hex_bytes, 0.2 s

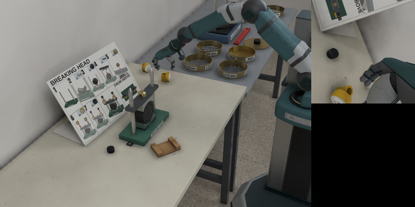R 0 931 1713, 7 95 31, -98 1 21, 56, tips 15 11 125, 21 82 126, 4 83 126. Base. Camera 1013, -3 56 83, 100 5 0

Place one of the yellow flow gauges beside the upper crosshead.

81180684080080080069C800800800800800800800800800800800800
